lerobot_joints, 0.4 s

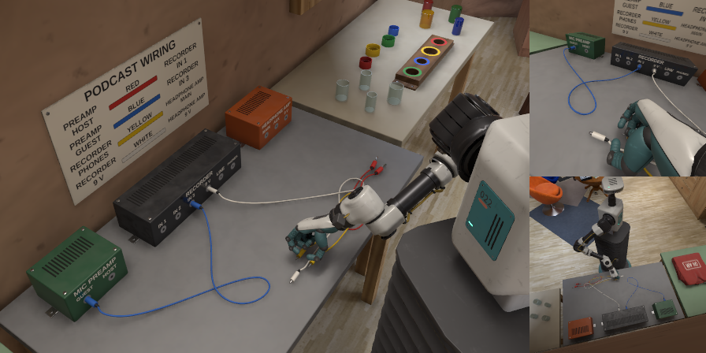R joints -51 32 118 -23 -34 105, 239 -348 44, 34 29 -89, 65 -76 0, 10, tips 17 29 107, 17 65 108, 7 43 74, -10 40 66, -21 39 59. Torso joints 438. Base. Camera 576 442 1106, -21 -71 -67, -96 29 0
{"j1.pos": -50.7, "j2.pos": 32.1, "j3.pos": 118.0, "j4.pos": -23.2, "j5.pos": -34.2, "j6.pos": 105.5, "grip.pos": 10, "thumb_x.pos": 17.4, "thumb_y.pos": 29.0, "thumb_z.pos": 106.7, "index_x.pos": 17.5, "index_y.pos": 64.6, "index_z.pos": 107.9, "middle_x.pos": 6.5, "middle_y.pos": 43.1, "middle_z.pos": 73.9, "ring_x.pos": -9.8, "ring_y.pos": 40.3, "ring_z.pos": 66.0, "little_x.pos": -21.2, "little_y.pos": 38.9, "little_z.pos": 59.4, "t1.pos": 437.8, "forward.pos": 0.0, "left.pos": 0.0, "turn_left.pos": 0.0}

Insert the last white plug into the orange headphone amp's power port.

{"j1.pos": -44.0, "j2.pos": 23.2, "j3.pos": 115.4, "j4.pos": -18.6, "j5.pos": -35.3, "j6.pos": 91.8, "grip.pos": 10, "thumb_x.pos": 16.9, "thumb_y.pos": 28.2, "thumb_z.pos": 106.3, "index_x.pos": 17.4, "index_y.pos": 64.4, "index_z.pos": 107.9, "middle_x.pos": 6.5, "middle_y.pos": 43.4, "middle_z.pos": 73.6, "ring_x.pos": -9.9, "ring_y.pos": 40.2, "ring_z.pos": 66.1, "little_x.pos": -20.9, "little_y.pos": 39.1, "little_z.pos": 58.6, "t1.pos": 437.8, "forward.pos": 0.0, "left.pos": 0.0, "turn_left.pos": 0.0}
